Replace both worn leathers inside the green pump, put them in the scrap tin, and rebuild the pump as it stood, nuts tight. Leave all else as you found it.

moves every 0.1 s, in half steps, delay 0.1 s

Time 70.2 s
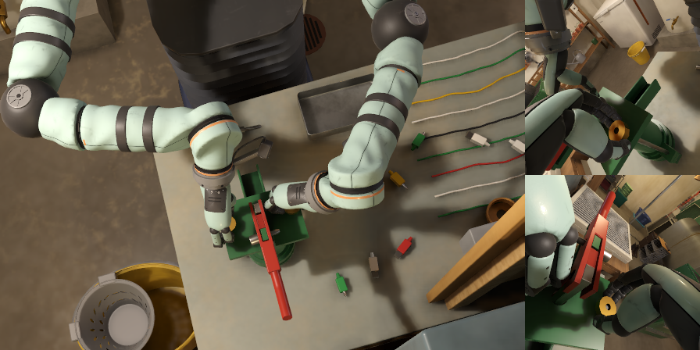C571 R459772317500600500499500400022t514522604i520556605m505557605e387728355 L487772324499600500599501511026t513480604i520441605m506442605e533740391

R498496506502398501500t503530488i498486495m499486494 L499496504500396497500t503471489i499514496m499513495
R498496503500390500500 L499496504500390500500t506458477i498522492m499520490
R497496500498388499500t501525490 L498496503500392500500t506460477i498523492m499520490
R497496500498388499500t499522491i499489497m500488495 L498496503499390502500t505462478m499521490e521480508
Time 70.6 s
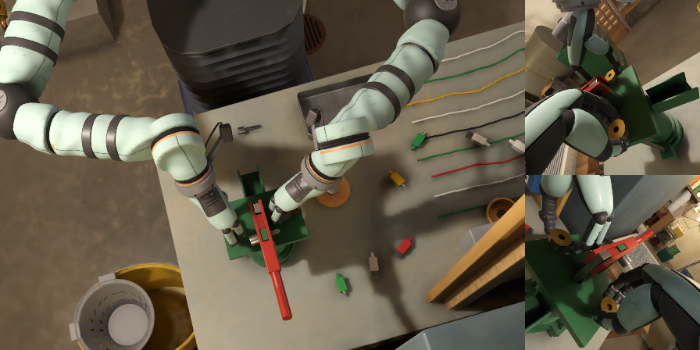C571 R459772318499600500572501431019t516525604i520555604m504556604e374736358 L487772325501600501559499580018t512475603i523445604m507444604e547740398

R498494499501388498500t498519493i499492498m500491497 L498496503499390502500t505466483i495519494m498518493
R498496499501388498500t497515495i499494499m501493498 L498496503500390500500t505472488i494513496m498515495
R500496500501388498500t496511497i499496499m501495499 L500496500498390499500t505480493i495510497m500512496
R501496498501388498500t496507498i499497500m501496499 L500496500498388499500t504488496i497508497m500508497
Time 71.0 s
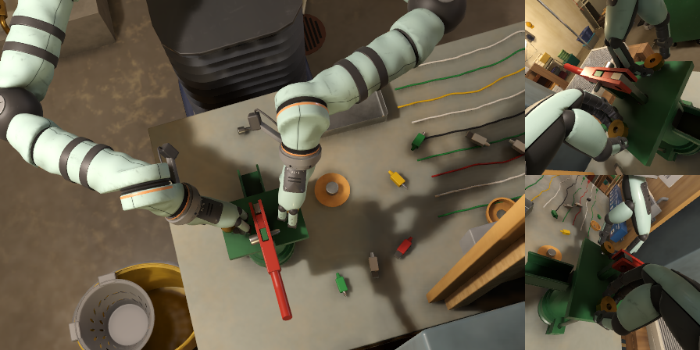C571 R459772317499600500600501507020t514524604i521556605m505558605e378741357 L486772325499600501481499598019t513475604i521444605m505444605e544734394

R503496500501388498500t497504499i499498500m500497499 L500496500498388499500t503492498i498505498m500506498
R503496502501396498500t497503499i499499500 L500496500500398497500t501495499i498504499m501504499
R503492502500434497500t497502499m500498499 L502490501500436497500t500496499i498503499m501502499
R503488502m500497499 L502486501500476497500
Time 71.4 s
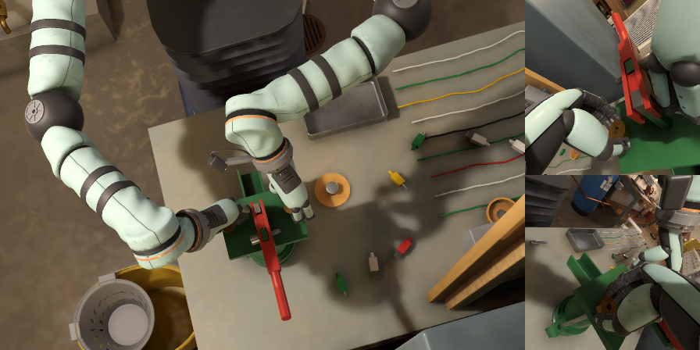C571 R459772317500600500580500561023t513523604i520557605m505558605e395738355 L486772325499600500430499572021t514477604i520443605m505444605e530726388

Rt499506499i499496499m500496499 Lt500493498m500503499
Rt500511498i499494499m500493498 Lt500489497i499505499m500505498
R502494504t501516496i499492498m500491497 Lt500482495i499509498m500508497
Lt501478492i499512497m500511496
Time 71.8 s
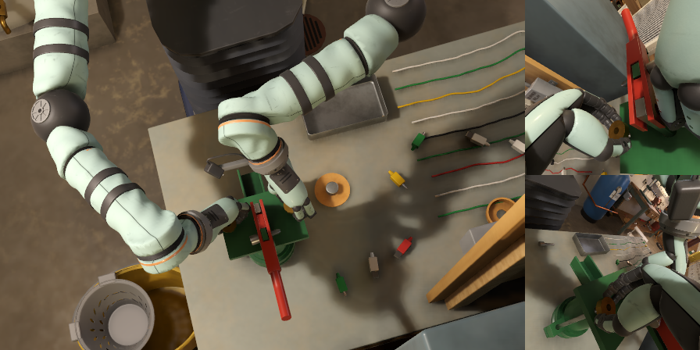C571 R459771317500600500579500562021t512523604i520556605m506557605e396738355 L486771325499600500429500570021t514477604i520443605m505444605e529725388

Rt501514496 Lt501478492
Rt500510497i499495498m499494498
Rt500508498i499497499m499495499 Lt501481494i498510498m500510497
Rt500506499m500496499 L502496501t500484495i498508498m500508497
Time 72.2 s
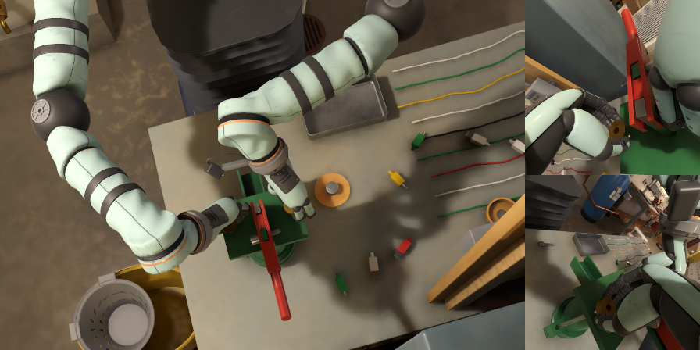C571 R459771317500600500579500562022t512522604i520556605m505557605e396738355 L486771325500600500429500570020t514476604i520444605m505444605e529725388

Rt501507499 Lt500488497i499507498m500506498
Rt501508498m500495498 Lt500491498i499505499m500504499
Rt501508498 Lt500494498i499503499m500503499
Rt500507499i500498500m499497499 Lt500495499i499501500
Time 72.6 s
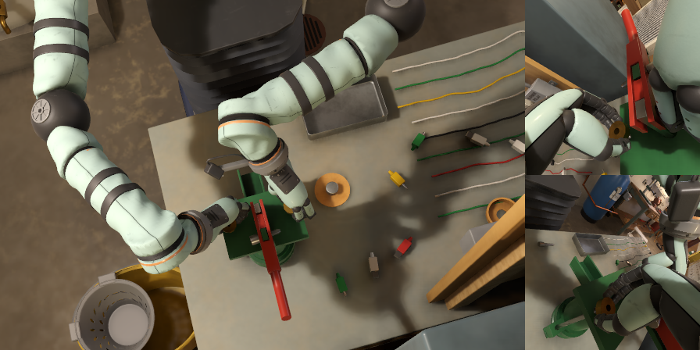C571 R459771317500600500579500562022t513522605i520556605m506557605e396738355 L486771324500600500429500570022t513478604i520444605m505444605e529725388

R500486503t500506499m500497499 L502486504t500497499m500501499
R499470504t500507499i500497500m500496499 L502470504t500495499m500502499
R489466509500504500500t500506499m500497499 L508462506t500494499i500503499
R467474516499508502500t500505499i500498499 L518462510t500493498m500503499
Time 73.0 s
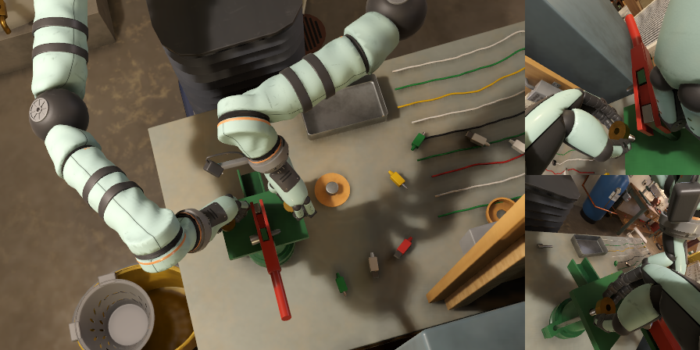C571 R457766318500600500580500560022t513522605i520556606m505557605e394736355 L488765325499600500429500570022t513478604i520443605m505443605e529722388

R443496521500522500500t500504499 L531484515500504500500t500491498i499504499m500504499
R426528521500540500500i500499499m500498499 L551520521500508500500
R428562513502552501500t500503499 L566554524500510500500t500489497i499505498m500506498
R441588500503558500500t501504499 L576576527500512500500t501487497i499507498m500507498
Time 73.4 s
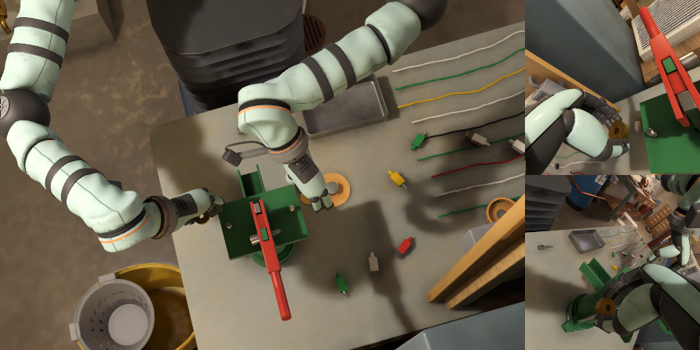C571 R444772321499600499593501537023t513521605i520556605m505557605e372742359 L497770328499600500432500574021t513477604i520443605m505443605e541725393

R467600484501562498500t501507499i499497500m500496499 L581588528500514500500t501486496
R495602469500562500500t501511497i499495499m500494498 L580594529500514500500t501484495i499508498m500508497
R520600458498562499500t501514497i499494499m500493498 L578596528500514500500t501485495i499507498
R539596452498562499500t501512497m500494498 L574598527502514501500t501487496m500507497
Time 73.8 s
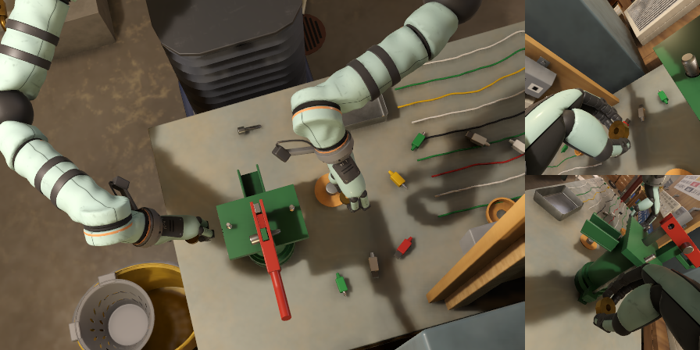C571 R442798313500600500599500485021t513523605i520556605m506557605e366755364 L516794334499600500442500581020t513477604i520444605m505444605e556739404

R547588450497560500500t501509498i499496499m500495499 L563600525500514500500t501488497i499506499m500507498
R552582454497554500500t500507498i499497499m499496499 L552602520500514500500
R548572463497540500500t500505499i500498499m499497499 L537592514500510500500m500506498
R532560479497522500500t500504499 L520572509t501489497
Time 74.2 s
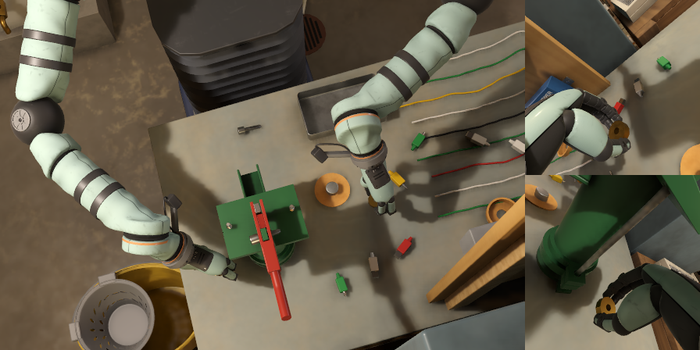C571 R453816303500600501588501453022t513522605i520556605m505557605e378763364 L527815338499600501449499586021t513477604i520444605m506444605e562750413

R514548490497510500500t500504499i500498500 L505552506t500491498i499505499m500505498
R504536498t500505499 L498536503t500493499i499504499m500504499
R502522501t500503500i500499500m500498500 L499522502497500500500t500496499i499502499m500502499
R500510503t500501500i500500499m500500501 L499510502t500499500i501500500m500500501
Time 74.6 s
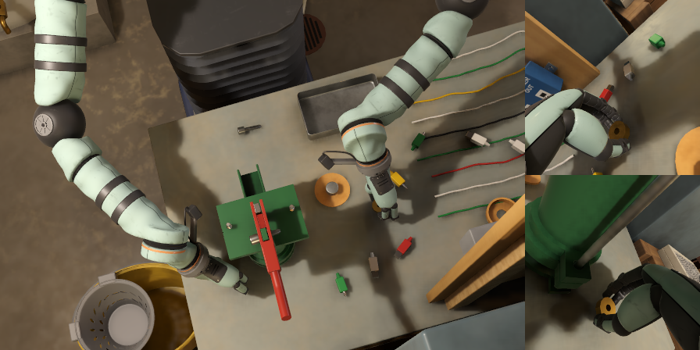C571 R454823302500600500587500451023t513522605i520556605m505557605e383766365 L527823338499600500449500586022t513478604i520444605m506444605e561756414

Rt500499500i500501500m500501500 Lt500500499i500499500m500499500
Rt500499500i500502500m500502500 Lt500501500i500498500m500498500
Rt500498500i500503500m500503499 Lt500502500i499498500m500498499
Rt500497500i500503500m500503500 Lt500503500i500497500m500497500
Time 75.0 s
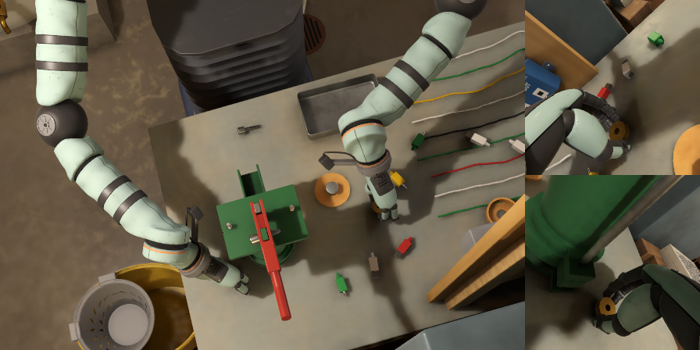C571 R454823302499600499587500451026t513520605i520558605m505559606e383767365 L527823338499600500449500586025t513480604i520442605m505442605e561756414

Rt500493500i500507500m500506500 Lt500507500i500493500m500493500
hold
hold
L498498503
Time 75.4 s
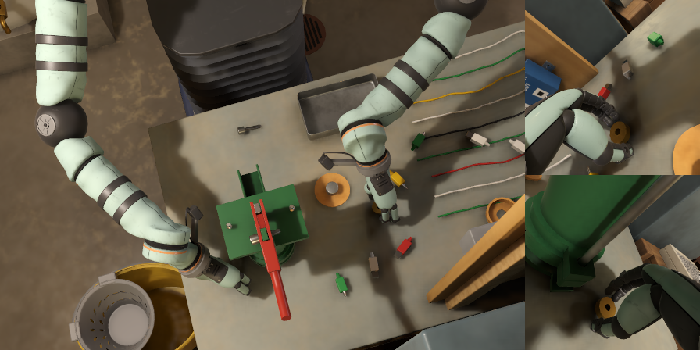C571 R454823302499600499587500451039t513514605i520565605m505565606e383767365 L527823338499600499449500586038t513486604i520435605m506435605e561756414

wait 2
L499496502
hold
R499494502 L499492502
R499474502 L499472502500502500500
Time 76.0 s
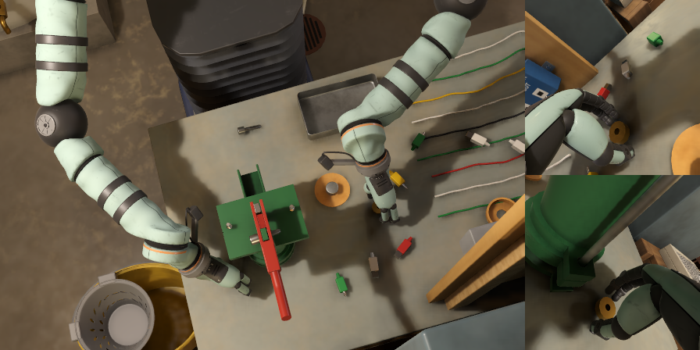C571 R454823302499600500587500451039t513513605i520565605m505565606e383767365 L527822338499600500449500586039t513486604i520435605m506435605e561756414

R496448502498498499500t500502499i500498500m500498499 L495448504500504500500t500498500i500502500m500502500
R483420500493486500500 L483424510500514497500t501493499i500503499m500503499e514458498
R468402497489474502500t500502500 L466410517497530493500t500498500i500502500m500502500e517448500
R460390498483462503500 L455410519497544490500t500492499i499504500m500504499
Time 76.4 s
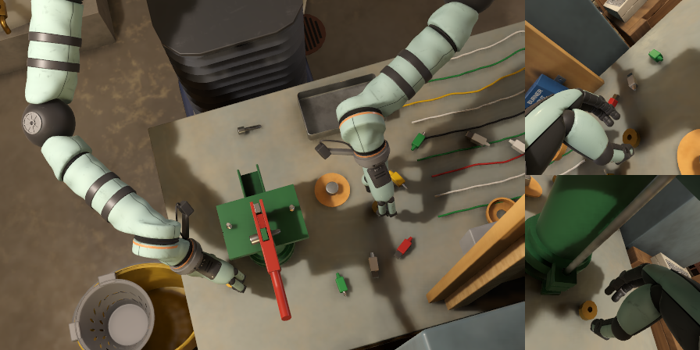C571 R450808301499600494591499459036t513515604i520563605m505563605e377760363 L523808340501600498460502591033t513482604i520437605m506437605e564748414

R463382501479454502500 L447416516496554488500t500502501i500500501m500500501
R475378504479452502500 L443420511496558488500
R489376509480452503500 L440424509495560489500
R510376514480450503500 L441424505495560489500t500502500i500499500m500499500
